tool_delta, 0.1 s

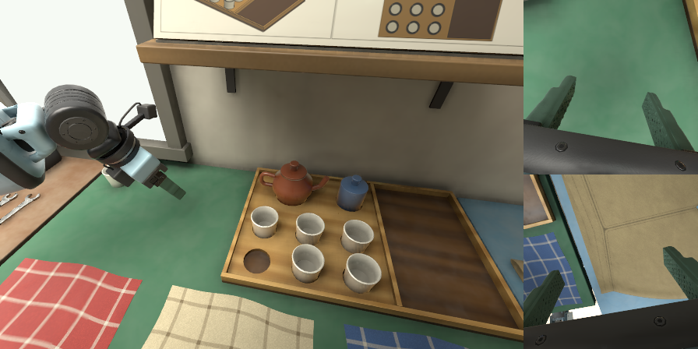R 522 180 49, 0 100 0, 98 0 -20, 110. L -202 344 376, 28 90 32, 77 0 -64, 75. Base. Head 12 40. Camera 1206, 0 64 76, 100 0 0

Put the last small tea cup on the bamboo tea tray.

R500500500 L491447496501501498500 B500500500
